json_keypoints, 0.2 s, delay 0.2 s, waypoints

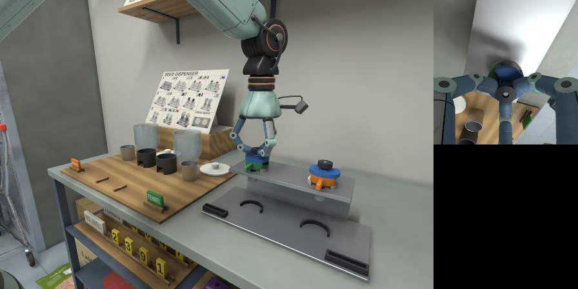R 490 -232 149, 0 0 -100, -98 19 0, 24, tips 0 -21 131, 17 10 132, -18 10 132. Base. Camera 15 -434 311, 80 54 -26, 56 -83 0
{"arm": {"points": [489.7, -231.9, 269.3, 511.5, -236.1, 149.3, 468.0, -227.7, 149.3], "thumb": [0.0, -20.7, 131.4], "index": [17.1, 9.7, 131.9], "middle": [-17.6, 9.6, 132.1]}, "base": [0.0, 0.0, 0.000]}

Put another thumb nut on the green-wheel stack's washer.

{"arm": {"points": [489.8, -231.9, 268.9, 514.5, -236.8, 148.9, 465.1, -227.2, 148.9], "thumb": [0.0, -23.6, 131.3], "index": [19.4, 10.5, 131.8], "middle": [-19.6, 11.0, 132.1]}, "base": [0.4, -0.4, 0.000]}
